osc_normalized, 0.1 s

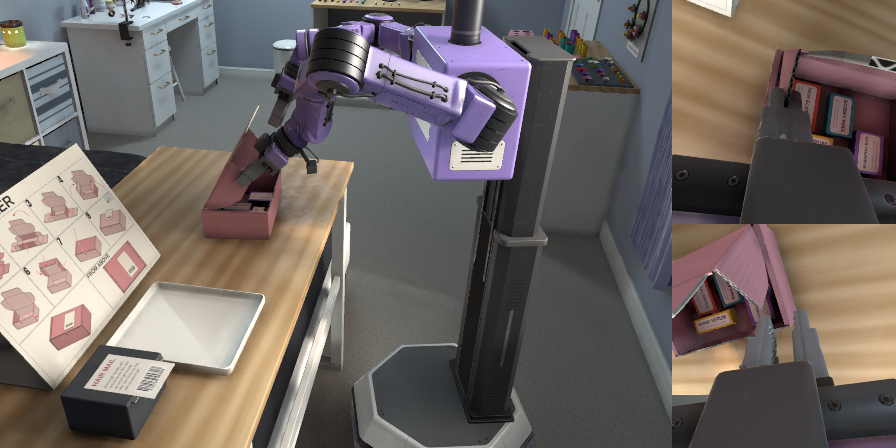R 460 -237 200, 43 8 -90, -24 -95 -20, 18. L 527 10 153, 74 -7 -66, -6 -100 3, 2. Base. Camera 397 1258 750, -6 -86 -50, -100 6 1

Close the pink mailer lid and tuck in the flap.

[0.027, -0.047, 0.039, 0.214, 0.105, -0.039, 0.61, 0.000, 0.000, 0.000, 0.000, 0.000, 0.000, 0.94, 0.000, 0.000, 0.000]
